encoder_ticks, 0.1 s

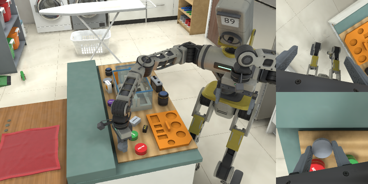R joints 95 23 -112 43 -72 80 47, 609 -257 46, 0 0 -100, -50 -87 0, 45. L joints 130 33 -100 99 -55 97 -115, 387 117 283, 0 0 -100, 0 -100 0, 110. Torso joints 308. Base. Camera 1214 254 871, -68 -47 -56, -56 83 -2
3127,2313,778,2536,1223,2957,2585,45,3527,2426,907,3177,1417,3150,741,110,308,0,0,2048

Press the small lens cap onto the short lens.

3180,2321,788,2546,1230,3013,2587,32,3527,2426,907,3177,1417,3150,742,110,308,0,0,2048
